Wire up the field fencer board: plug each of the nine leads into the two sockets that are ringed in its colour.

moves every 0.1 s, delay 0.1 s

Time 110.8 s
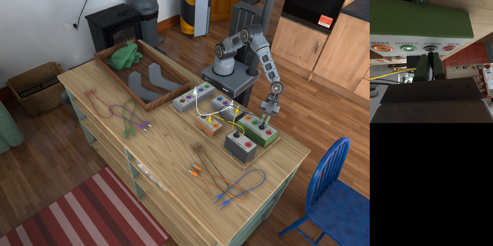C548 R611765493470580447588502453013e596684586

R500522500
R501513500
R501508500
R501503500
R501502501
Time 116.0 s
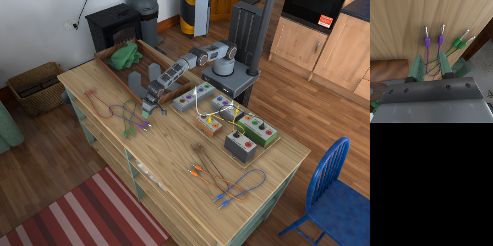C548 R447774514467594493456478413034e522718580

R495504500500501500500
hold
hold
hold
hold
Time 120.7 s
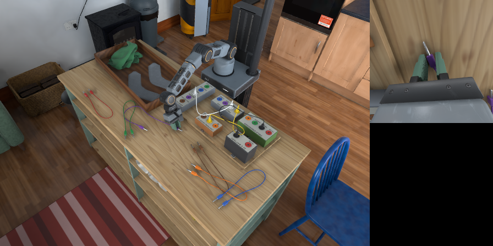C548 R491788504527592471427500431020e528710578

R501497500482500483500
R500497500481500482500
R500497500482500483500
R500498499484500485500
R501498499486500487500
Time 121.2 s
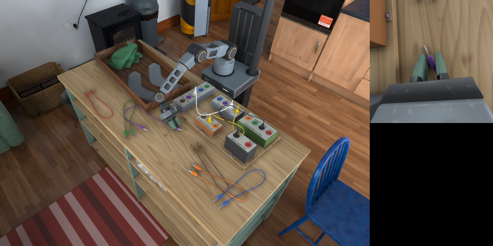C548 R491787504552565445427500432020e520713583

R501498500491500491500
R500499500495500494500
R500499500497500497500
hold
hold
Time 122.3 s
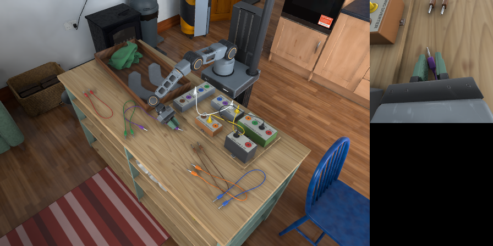C548 R491786504568550447439500421020e515728583

R500506501
R500503500
hold
hold
R500502500500500500480
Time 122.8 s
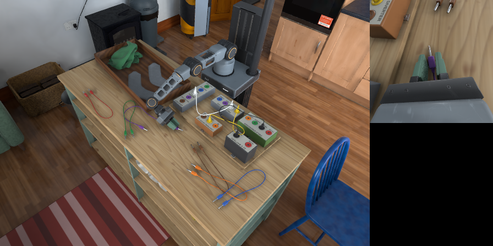C548 R492787504573550453445500416020e515736582

hold
hold
hold
hold
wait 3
R500500499
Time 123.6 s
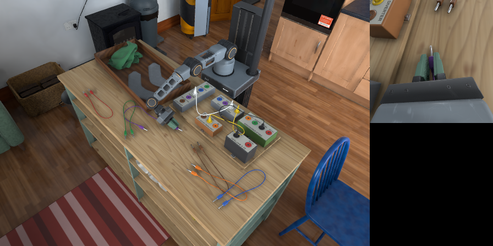C548 R492787505573550453446500416013e515737582

R501498499500501501518
hold
hold
hold
hold
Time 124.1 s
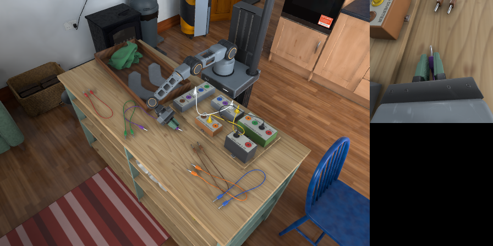C548 R492787504572550452445500416015e515734582

hold
hold
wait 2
R498499500
R497499501
hold
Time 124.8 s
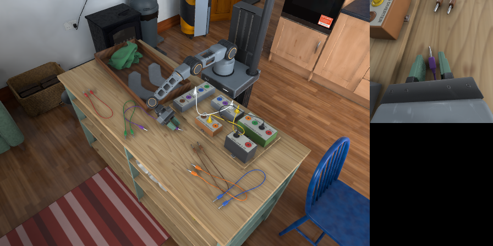C548 R492786504572550452445500416031e515735582

R499500501
hold
hold
hold
R501503500
R501505500500499500469
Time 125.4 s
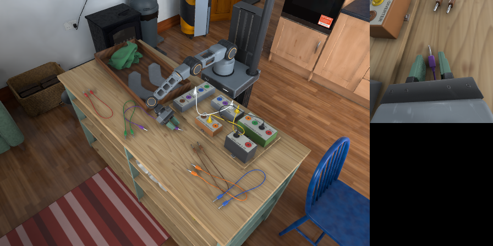C548 R491786505572550452445500416031e515735583

hold
hold
hold
hold
hold
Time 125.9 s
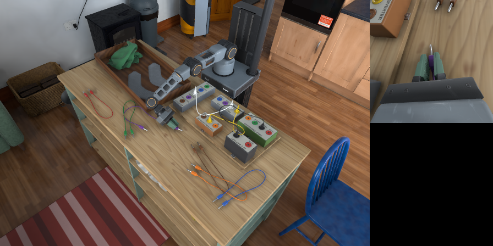C548 R491787505573550453446500416013e515737583

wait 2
R499479498499500501500
R497456498498500503500
R493444500496501507500
R488447501493501511500
R480450500491502517500
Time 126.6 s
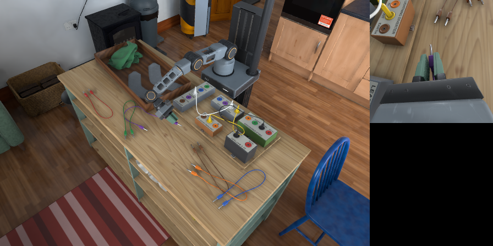C548 R490772504570552451445495416013e516725584

R475454500490502521500
R472456500490502524500
R473460500490501525500
R475463499491500525500
R476465500492500526500
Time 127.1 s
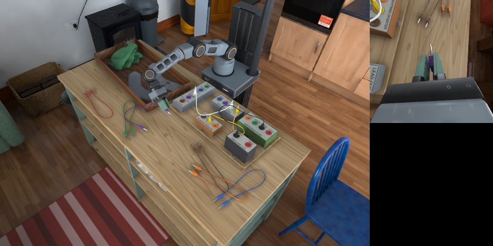C548 R477748505545565439453459422013e519706589

R479466500492499526500
R482464500493498526500
R486464500495498526500
R489463499495497527500
R493464500496496527500
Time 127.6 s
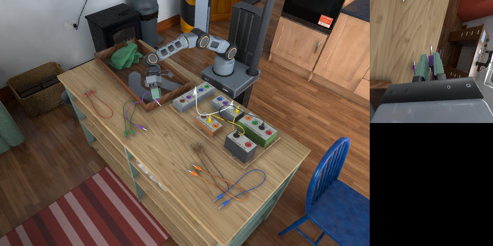C548 R466729504513570430482433429013e524694594

R494464500497496527500
R495463500497496527500
R496463500498496527500
R496463499498496527500
R495462499498496527500
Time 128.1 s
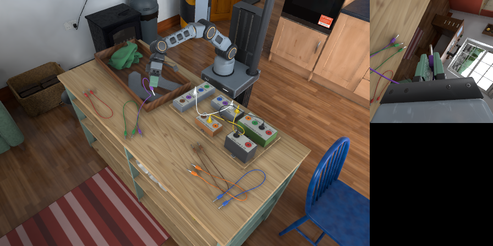C548 R463709504484565426523430433013e533683599

R495462500499497527500
R496460500499497527500
R497460500499497526500
R496458500499498527500
R496456500499498527500
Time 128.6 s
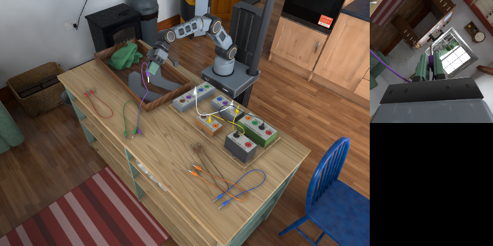C548 R460688504460549423559450437013e540677602

R497454500499499527500
R496451500499500527500
R497446500498500527500
R501446500498500526500
R507454499499500522500
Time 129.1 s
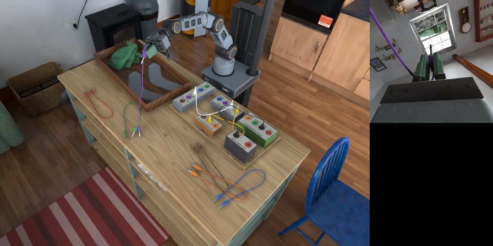C548 R458662504443522421578484439013e542675603

R519489496508497509500
R527524495516495496500
R519526497512496493500
R507510500
R500502501501500499500
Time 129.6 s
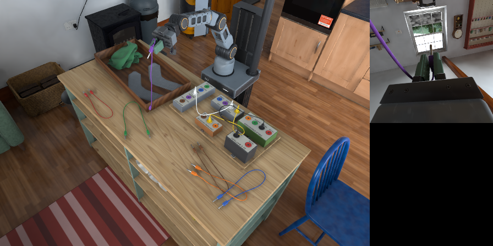C548 R467658502444525421582503443013e546674603

R499500500
hold
hold
R512520499510497494500
R524540497519495488500
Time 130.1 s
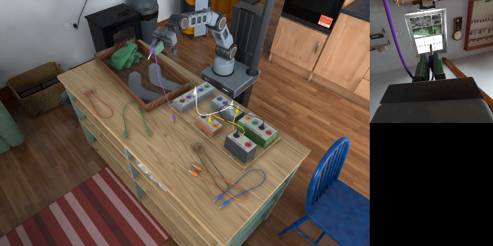C548 R467659502445527421582503443013e546674603

R528547496523494486500
R528547497523494486500
R529549498523494486500
R531549499523494486500
R532548501521495488500
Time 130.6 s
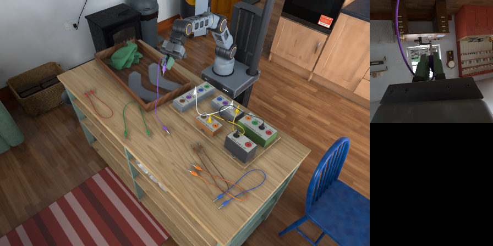C548 R481682501464567435588503453013e547675599

R534547504520495489500
R537543510517492491500
R538538516513489493500
R540533522509485494500
R541530525506480496500
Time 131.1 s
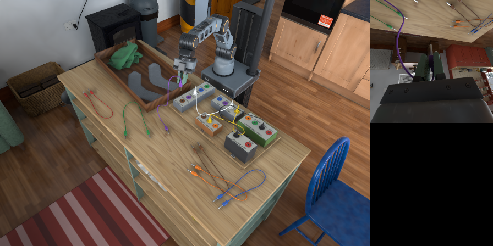C548 R500706505485589458594500466013e551675598

R541528526503476497500
R540526526500474498500
R539525524497473499500
R537524523495473500500
R536524523494474501500
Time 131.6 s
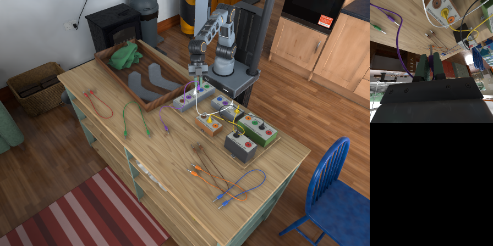C548 R522722518507591459599497510013e560666613

R537524524492474502500
R539525524491474504500
R540526525491474505500
R540527526492476504500
R539528526494479503500
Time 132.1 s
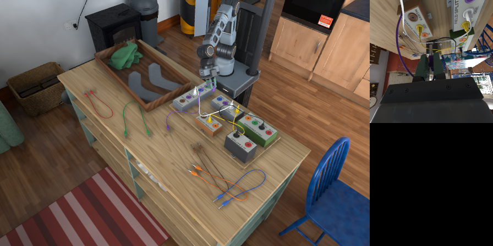C548 R543735531524585453583507555013e567662625

R537531525498482502500
R534535523501485501500
R524538517506490498500
R514537511509495496500
R507528506508498497500
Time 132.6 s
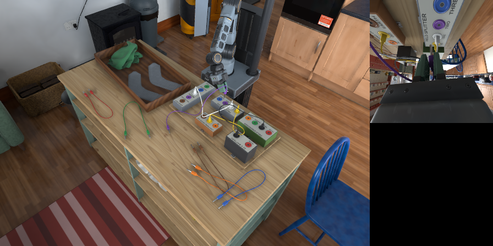C548 R562753544535585460563509577013e570662628

R504516504505499498500
R502507502503500499500
R500503500
hold
hold
